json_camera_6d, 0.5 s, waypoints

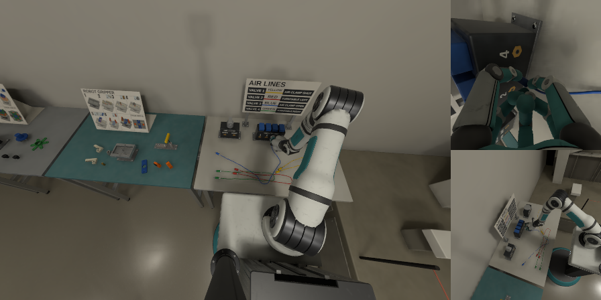R 339 -60 1066, -9 -19 98, -72 69 7, 27, tips 0 -24 145, 11 4 144, -10 -14 110, 13 -19 86, -8 9 141. Base. Camera 940, 0 -51 -86
{"arm": {"position": [0.339, -0.060, 1.066], "rotation": [0.688, 0.698, 0.199, -0.721, 0.690, 0.070], "gripper": 0.027, "thumb": [0.000, -0.024, 0.145], "index": [0.011, 0.004, 0.144], "middle": [-0.010, -0.014, 0.110], "ring": [0.013, -0.019, 0.086], "little": [-0.008, 0.009, 0.141]}, "base": [0.000, 0.000, 0.000]}

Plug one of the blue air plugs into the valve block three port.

{"arm": {"position": [0.342, -0.071, 1.069], "rotation": [0.689, 0.699, 0.192, -0.725, 0.654, 0.218], "gripper": 0.029, "thumb": [0.000, -0.024, 0.145], "index": [-0.003, 0.005, 0.137], "middle": [-0.013, -0.018, 0.101], "ring": [0.012, -0.017, 0.094], "little": [0.003, 0.006, 0.134]}, "base": [0.000, 0.000, 0.000]}
